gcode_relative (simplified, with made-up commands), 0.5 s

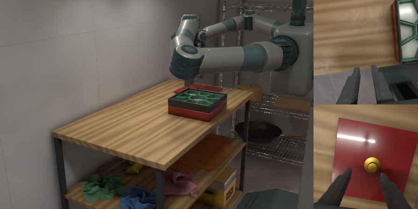R 639 -240 94, 0 1 -100, 1 -100 -1, 64. L 420 319 227, 0 0 -100, 1 -100 0, 26. Base. Camera -256 1650 637, 51 -80 -33, -85 -53 -1

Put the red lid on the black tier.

T1 G91 G1 X3.2 Y-7.9 Z-1.1
